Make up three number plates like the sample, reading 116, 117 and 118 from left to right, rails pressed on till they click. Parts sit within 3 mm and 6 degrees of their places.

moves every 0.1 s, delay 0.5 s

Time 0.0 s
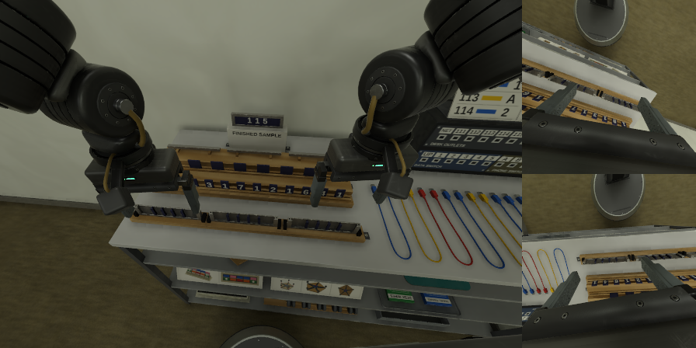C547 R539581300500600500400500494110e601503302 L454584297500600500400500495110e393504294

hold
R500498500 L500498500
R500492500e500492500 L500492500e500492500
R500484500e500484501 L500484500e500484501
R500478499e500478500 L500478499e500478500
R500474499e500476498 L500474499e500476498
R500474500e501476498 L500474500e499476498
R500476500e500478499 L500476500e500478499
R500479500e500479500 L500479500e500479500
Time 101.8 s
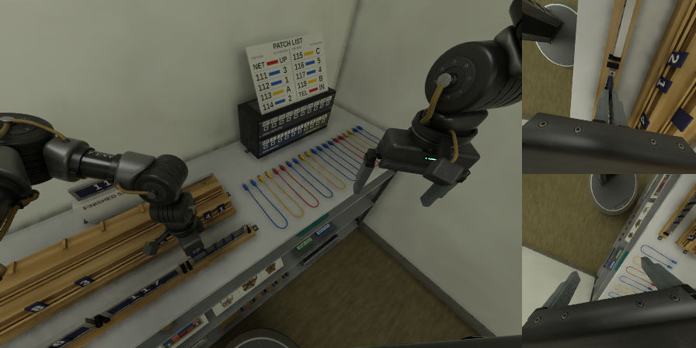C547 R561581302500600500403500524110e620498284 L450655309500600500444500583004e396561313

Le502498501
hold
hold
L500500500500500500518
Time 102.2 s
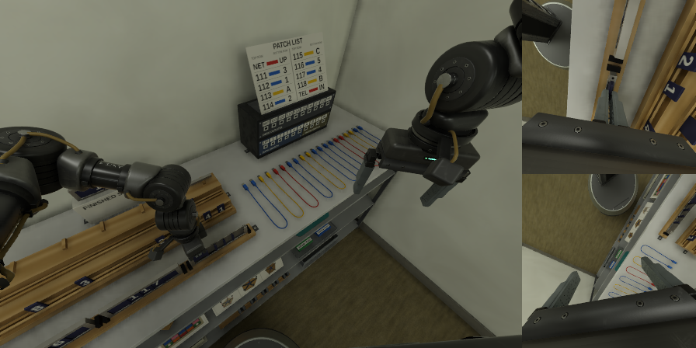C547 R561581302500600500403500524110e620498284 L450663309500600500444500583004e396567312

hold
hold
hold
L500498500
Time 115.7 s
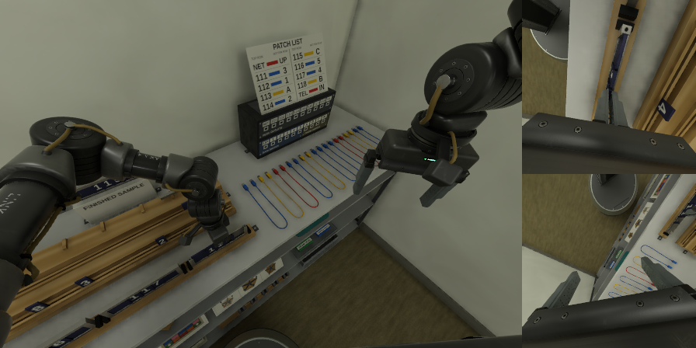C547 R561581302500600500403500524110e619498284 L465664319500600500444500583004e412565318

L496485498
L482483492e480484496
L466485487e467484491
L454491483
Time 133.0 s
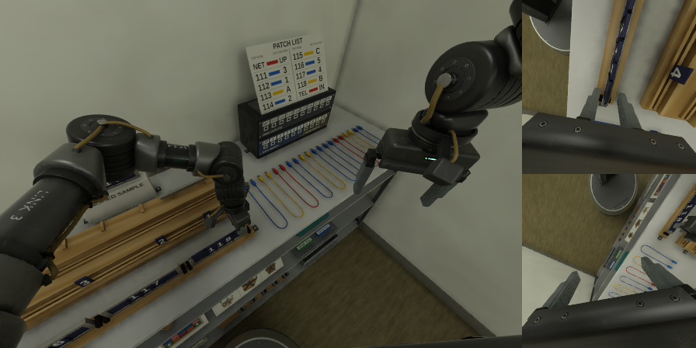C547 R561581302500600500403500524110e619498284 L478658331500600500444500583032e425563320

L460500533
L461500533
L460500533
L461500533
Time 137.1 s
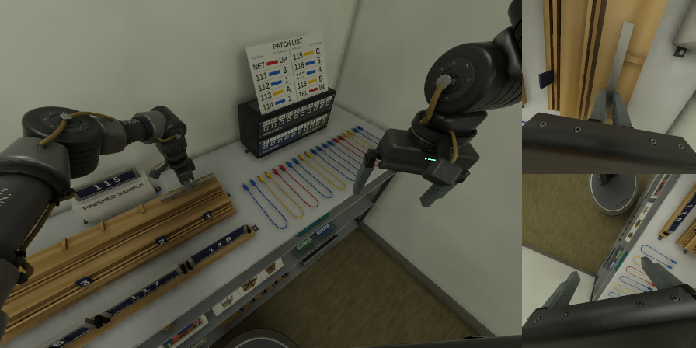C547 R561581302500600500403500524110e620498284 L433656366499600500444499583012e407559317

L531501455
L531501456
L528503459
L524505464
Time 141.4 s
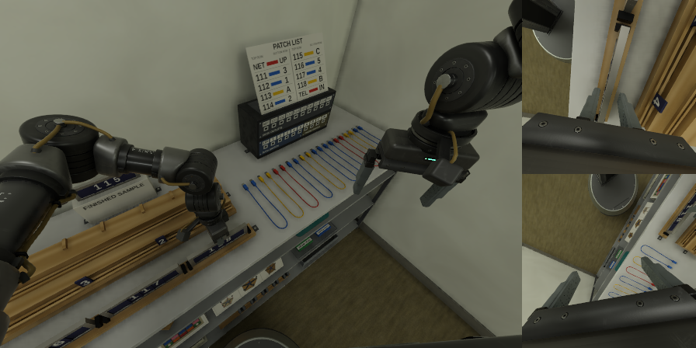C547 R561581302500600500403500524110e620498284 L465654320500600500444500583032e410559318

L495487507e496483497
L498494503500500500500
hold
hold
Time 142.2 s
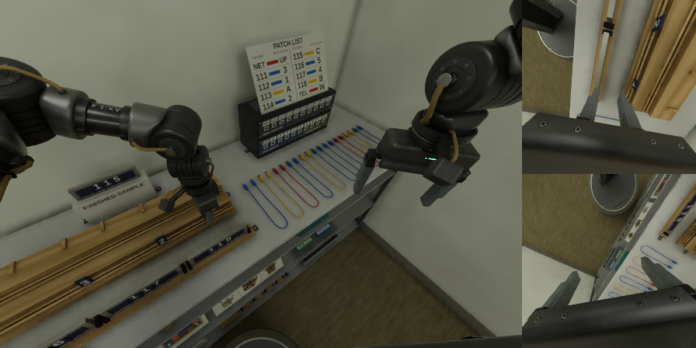C547 R561581302500600500403500524110e619498284 L461634326500600500444500583032e406540315

hold
hold
hold
hold
hold
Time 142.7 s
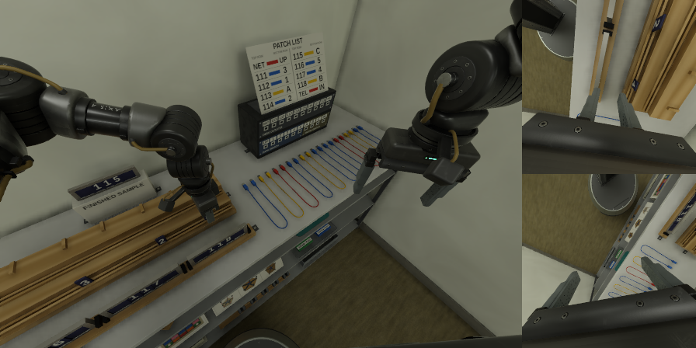C547 R561581302500600500403500524110e620498284 L461634326500600500444500583032e407540315

hold
hold
hold
hold
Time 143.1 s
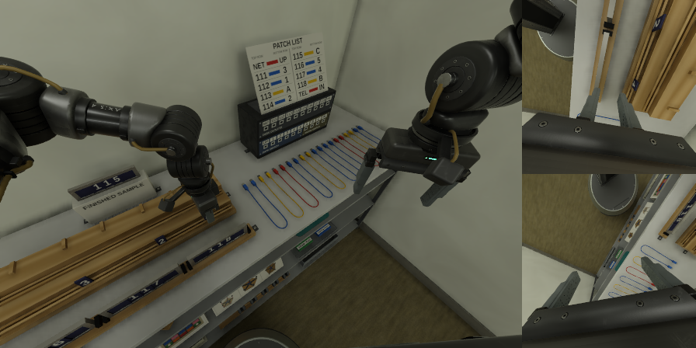C547 R561581302500600500403500524110e619498284 L461634326500600500444500583032e406540315

hold
hold
hold
hold
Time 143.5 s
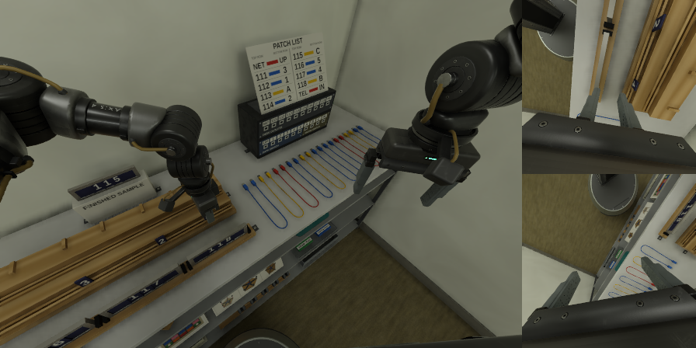C547 R561581302500600500403500524110e620498284 L461634326500600500444500583032e407540315

done
